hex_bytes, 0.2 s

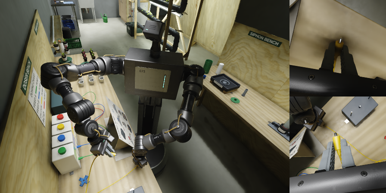R -126 721 380, 42 91 -5, -12 0 -99, 13. L 22 1047 472, -1 100 0, 60 0 -80, 13. Base. Camera 1071, 4 66 75, 100 -6 0

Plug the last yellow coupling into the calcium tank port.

80F80375B7C4829884FF080680F6B17FE81B81BFF0800800800
